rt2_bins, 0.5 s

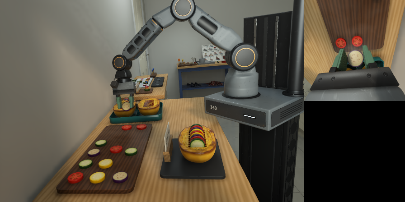R 480 -290 976, 14 16 -98, 78 -62 1, 43. Base. Camera 902 586 1253, -52 -81 -27, -82 56 -10

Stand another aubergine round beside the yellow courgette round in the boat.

0 92 34 122 57 180 117 144 128 128 128
